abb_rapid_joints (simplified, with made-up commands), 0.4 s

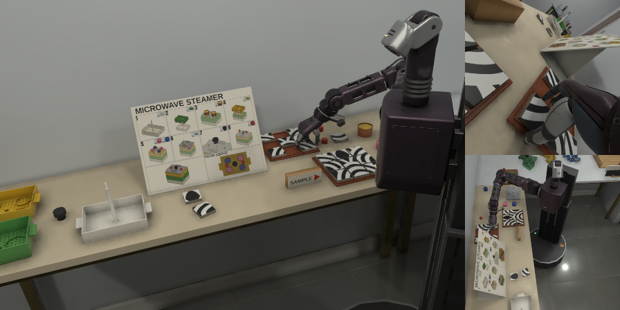R joints 105 98 -127 117 74 -33 -15, 386 -376 22, 12 -17 -98, 83 56 0, 46, tips 13 -1 104, 13 78 106, 5 37 54, -9 35 49, -18 35 44. Torso joints 621. Base. Camera 99 1070 853, 33 -80 -50, -94 -33 -8
MoveAbsJ [105.3,98.2,-127.4,116.8,74.1,-32.6,-14.6], v10, fine, tool0;
g_MoveTo 45.9;
Set_thumb [13.0,-0.7,104.5];
Set_index [12.8,78.5,105.6];
Set_middle [5.5,37.1,54.3];
Set_ring [-8.9,35.4,48.5];
Set_little [-18.3,34.6,43.7];
Set_torso [620.7];
Set_base [0.0,0.0,0.0];

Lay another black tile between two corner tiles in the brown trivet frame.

MoveAbsJ [105.5,98.4,-126.9,116.8,74.6,-33.3,-15.0], v10, fine, tool0;
g_MoveTo 47.7;
Set_thumb [13.0,-2.3,104.4];
Set_index [12.9,80.7,105.5];
Set_middle [5.5,36.4,61.1];
Set_ring [-8.8,34.9,53.4];
Set_little [-18.2,33.2,46.8];
